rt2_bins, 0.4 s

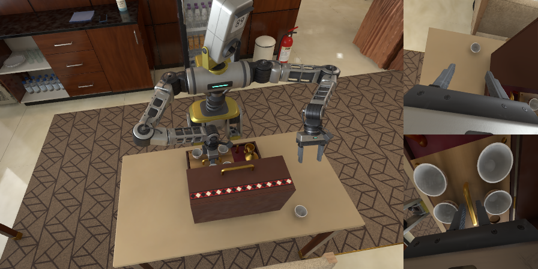R 305 -78 114, 0 0 -100, 100 -2 0, 24. L 473 314 259, 48 -4 -87, -9 -100 0, 70. Base. Camera 950 -186 1105, -64 6 -77, 16 99 -5

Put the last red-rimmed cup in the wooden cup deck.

0 132 123 156 130 128 119 198 148 123 101 128 141 118 93 128 128 128
